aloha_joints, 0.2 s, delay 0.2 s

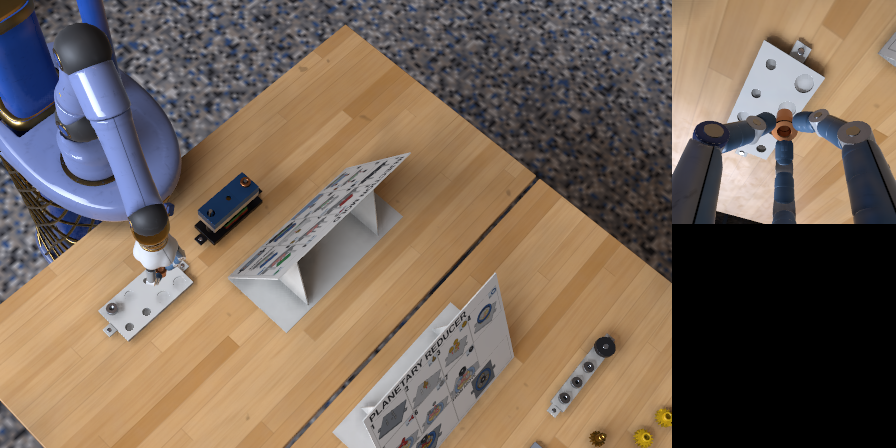R joints -1 11 -17 132 5 37 -20, 374 -86 114, 1 -1 -100, 100 0 1, 19, tips 0 -17 146, 16 9 146, -16 9 146. Torso joints 579. Base. Camera 972 -423 1734, -22 38 -90, 73 67 11
[-0.016, 0.199, -0.301, 2.306, 0.091, 0.640, -0.351, 0.14, 0.000, -0.017, 0.146, 0.016, 0.009, 0.146, -0.016, 0.009, 0.146, 0.579, 0.000, 0.000, 0.000]

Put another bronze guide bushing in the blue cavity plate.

[-0.269, 0.056, -0.172, 2.364, 0.016, 0.722, 0.086, 0.03, 0.000, -0.007, 0.142, 0.003, 0.002, 0.139, -0.003, 0.002, 0.140, 0.579, 0.000, 0.000, 0.000]
